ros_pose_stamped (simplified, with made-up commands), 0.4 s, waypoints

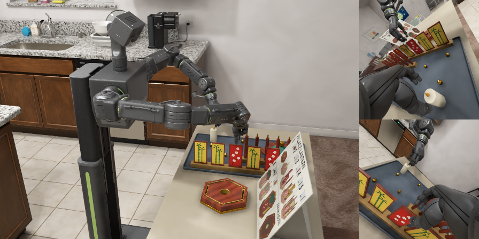R 564 21 166, 0 0 -100, 0 100 0, 26, tips 12 20 105, 20 59 105, 5 59 105, -8 34 56, -18 33 50. L 423 281 115, 0 0 -100, -64 77 -1, 54, tips 13 -6 105, 20 -73 106, 5 -73 105, -8 -34 56, -18 -33 50. Base. Camera 676 -1486 979, -21 88 -43, 97 23 -2
right_pose: {position: {x: 0.5639, y: 0.0215, z: 0.1656}, orientation: {x: 0.000, y: -1.000, z: 0.000, w: 0.000}}
right_gripper: {position: 0.0264}
right_thumb: {thumb_x: 0.0123, thumb_y: 0.0196, thumb_z: 0.1048}
right_index: {index_x: 0.0198, index_y: 0.0587, index_z: 0.1051}
right_middle: {middle_x: 0.0052, middle_y: 0.0585, middle_z: 0.1049}
right_ring: {ring_x: -0.0082, ring_y: 0.0338, ring_z: 0.0560}
right_little: {little_x: -0.0180, little_y: 0.0328, little_z: 0.0498}
left_pose: {position: {x: 0.4234, y: 0.2806, z: 0.1151}, orientation: {x: -0.339, y: 0.941, z: -0.003, w: 0.001}}
left_gripper: {position: 0.0541}
left_thumb: {thumb_x: 0.0127, thumb_y: -0.0059, thumb_z: 0.1046}
left_index: {index_x: 0.0197, index_y: -0.0725, index_z: 0.1055}
left_middle: {middle_x: 0.0052, middle_y: -0.0728, middle_z: 0.1053}
left_ring: {ring_x: -0.0082, ring_y: -0.0338, ring_z: 0.0557}
left_little: {little_x: -0.0181, little_y: -0.0331, little_z: 0.0504}
base: {forward: 0.0000, left: 0.0000, turn_left: 0.000}

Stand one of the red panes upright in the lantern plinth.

right_pose: {position: {x: 0.5634, y: 0.0223, z: 0.1231}, orientation: {x: 0.000, y: -1.000, z: 0.000, w: 0.000}}
right_gripper: {position: 0.0265}
right_thumb: {thumb_x: 0.0122, thumb_y: 0.0195, thumb_z: 0.1048}
right_index: {index_x: 0.0198, index_y: 0.0589, index_z: 0.1051}
right_middle: {middle_x: 0.0052, middle_y: 0.0587, middle_z: 0.1050}
right_ring: {ring_x: -0.0082, ring_y: 0.0338, ring_z: 0.0561}
right_little: {little_x: -0.0180, little_y: 0.0329, little_z: 0.0502}
left_pose: {position: {x: 0.4254, y: 0.2803, z: 0.0649}, orientation: {x: -0.343, y: 0.939, z: 0.003, w: -0.002}}
left_gripper: {position: 0.0546}
left_thumb: {thumb_x: 0.0129, thumb_y: -0.0061, thumb_z: 0.1045}
left_index: {index_x: 0.0197, index_y: -0.0724, index_z: 0.1055}
left_middle: {middle_x: 0.0052, middle_y: -0.0734, middle_z: 0.1053}
left_ring: {ring_x: -0.0080, ring_y: -0.0338, ring_z: 0.0559}
left_little: {little_x: -0.0178, little_y: -0.0331, little_z: 0.0500}
base: {forward: -0.0001, left: -0.0001, turn_left: 0.000}
